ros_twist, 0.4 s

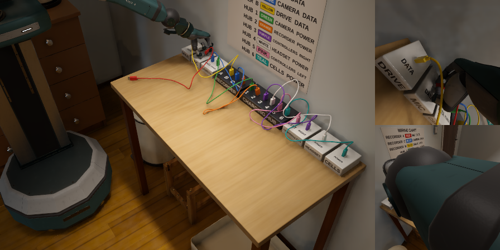R 384 724 36, 37 6 -93, -2 100 5, 0, tips 13 36 106, 18 57 109, 6 45 63. Base. Camera 1484 -59 897, -63 38 -68, 56 83 -5

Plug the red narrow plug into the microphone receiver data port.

twist: {linear: {x: 0.003, y: 0.000, z: 0.024}, angular: {x: 0.00, y: 0.00, z: 0.00}}
gripper: {position: 0.000}
thumb: {thumb_x: -0.001, thumb_y: 0.002, thumb_z: -0.002}
index: {index_x: 0.000, index_y: -0.004, index_z: -0.001}
middle: {middle_x: 0.000, middle_y: 0.000, middle_z: 0.000}
cmd_vel: {linear: {x: -0.001, y: 0.000}, angular: {z: 0.005}}
